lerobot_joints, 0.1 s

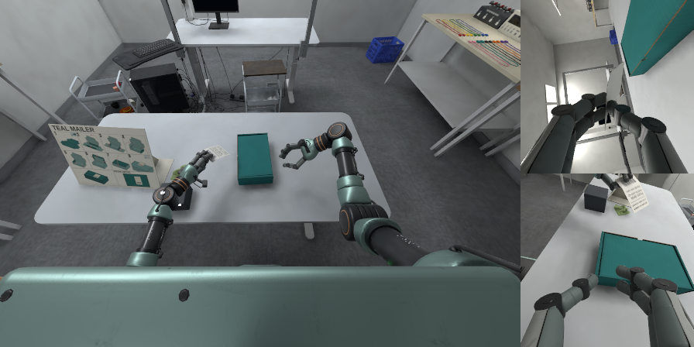R joints 31 6 66 55 -96 -13, 578 -108 169, 0 77 -64, 96 18 21, 24, tips 0 -21 145, 12 20 147, -12 20 147. L joints -8 16 95 -82 25 84, 582 222 191, 89 -44 -11, -1 23 -97, 0, tips 0 6 144, 12 -6 146, -12 -6 146. Torso joints 775. Base. Head 0 57. Camera 123 0 773, 54 0 -84, 0 -100 0
{"right_j1.pos": 30.7, "right_j2.pos": 5.9, "right_j3.pos": 65.6, "right_j4.pos": 55.4, "right_j5.pos": -95.9, "right_j6.pos": -13.0, "right_grip.pos": 19, "right_thumb_x.pos": 0.0, "right_thumb_y.pos": -21.2, "right_thumb_z.pos": 145.5, "right_index_x.pos": 11.5, "right_index_y.pos": 19.8, "right_index_z.pos": 146.6, "right_middle_x.pos": -11.5, "right_middle_y.pos": 19.7, "right_middle_z.pos": 146.8, "left_j1.pos": -7.9, "left_j2.pos": 15.6, "left_j3.pos": 94.8, "left_j4.pos": -82.4, "left_j5.pos": 24.9, "left_j6.pos": 83.9, "left_grip.pos": 0, "left_thumb_x.pos": 0.0, "left_thumb_y.pos": 6.1, "left_thumb_z.pos": 144.3, "left_index_x.pos": 11.5, "left_index_y.pos": -6.0, "left_index_z.pos": 146.2, "left_middle_x.pos": -11.5, "left_middle_y.pos": -6.5, "left_middle_z.pos": 146.2, "t1.pos": 775.0, "forward.pos": 0.0, "left.pos": 0.0, "turn_left.pos": 0.0, "pan.pos": -0.1, "tilt.pos": 57.3}

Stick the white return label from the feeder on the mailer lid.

{"right_j1.pos": 30.7, "right_j2.pos": 5.9, "right_j3.pos": 65.6, "right_j4.pos": 55.5, "right_j5.pos": -95.9, "right_j6.pos": -13.0, "right_grip.pos": 19, "right_thumb_x.pos": 0.0, "right_thumb_y.pos": -20.7, "right_thumb_z.pos": 145.7, "right_index_x.pos": 11.5, "right_index_y.pos": 20.3, "right_index_z.pos": 146.9, "right_middle_x.pos": -11.5, "right_middle_y.pos": 20.3, "right_middle_z.pos": 147.0, "left_j1.pos": -1.2, "left_j2.pos": 12.7, "left_j3.pos": 89.5, "left_j4.pos": -89.8, "left_j5.pos": 36.2, "left_j6.pos": 87.1, "left_grip.pos": 0, "left_thumb_x.pos": 0.0, "left_thumb_y.pos": -6.0, "left_thumb_z.pos": 138.2, "left_index_x.pos": 11.5, "left_index_y.pos": 5.3, "left_index_z.pos": 140.8, "left_middle_x.pos": -11.5, "left_middle_y.pos": 4.5, "left_middle_z.pos": 141.2, "t1.pos": 775.1, "forward.pos": 0.1, "left.pos": 0.0, "turn_left.pos": 0.0, "pan.pos": -0.1, "tilt.pos": 57.3}
